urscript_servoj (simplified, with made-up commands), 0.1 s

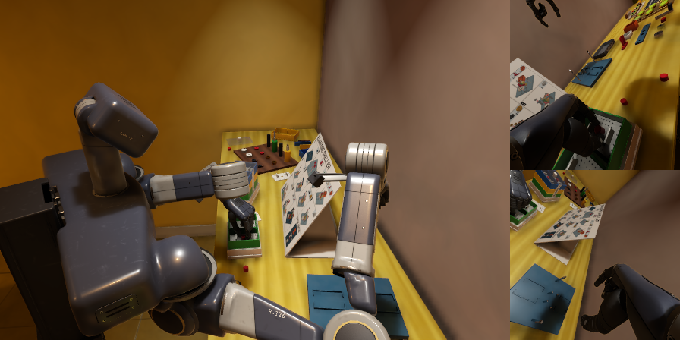R joints 53 97 -52 86 88 -90 -13, 532 -244 322, 16 -18 -97, 72 69 -1, 39, tips 15 9 124, 15 84 125, 6 43 74, -10 40 66, -22 39 60. L joints -33 99 112 107 -65 -104 -142, 424 154 67, 4 -16 -99, -35 92 -17, 8, tips 15 -29 124, 16 -60 126, 7 -45 63, -10 -42 56, -22 -41 51. Torso joints 561. Base. Camera -37 -644 795, 48 75 -46, 84 -55 -2
right: servoj([0.9179, 1.6902, -0.9062, 1.5070, 1.5391, -1.5693, -0.2288])
right: rq_move(151)
right: set_thumb([0.015, 0.009, 0.124])
right: set_index([0.015, 0.084, 0.125])
right: set_middle([0.006, 0.043, 0.074])
right: set_ring([-0.010, 0.040, 0.066])
right: set_little([-0.022, 0.039, 0.060])
left: servoj([-0.5804, 1.7222, 1.9589, 1.8590, -1.1262, -1.8198, -2.4869])
left: rq_move(233)
left: set_thumb([0.015, -0.029, 0.124])
left: set_index([0.016, -0.060, 0.126])
left: set_middle([0.007, -0.045, 0.063])
left: set_ring([-0.010, -0.042, 0.056])
left: set_little([-0.022, -0.041, 0.051])
set_torso([0.561])
set_base([0.000, 0.000, 0.0000])

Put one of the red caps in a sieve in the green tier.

right: servoj([0.9190, 1.6883, -0.9069, 1.5093, 1.5383, -1.5683, -0.2285])
right: set_index([0.015, 0.083, 0.125])
right: set_little([-0.021, 0.039, 0.060])
left: servoj([-0.5832, 1.7761, 1.9474, 1.8708, -1.1734, -1.8120, -2.4781])
left: rq_move(222)
left: set_thumb([0.015, -0.026, 0.124])
left: set_index([0.016, -0.063, 0.126])
left: set_little([-0.021, -0.041, 0.052])
set_torso([0.562])
set_base([0.000, 0.000, -0.0004])
